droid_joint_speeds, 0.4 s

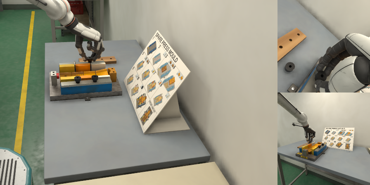R joints 2 10 111 14 26 -35, 665 35 107, 3 1 -100, 98 18 3, 19, tips 21 46 176, 34 86 177, 9 86 178, -15 60 80, -31 59 73. Torso joints 468. Base. Camera 517 -1344 750, 25 82 -52, 97 -25 6

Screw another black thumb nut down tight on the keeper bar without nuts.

[-0.05, 0.04, -0.06, -0.10, 0.01, 0.13, 0.95, -0.001, -0.014, 0.006, 0.001, 0.007, 0.002, 0.000, 0.008, 0.003, 0.000, 0.000, 0.000, 0.000, 0.000, 0.000, 0.000, 0.000, 0.000, 0.000]
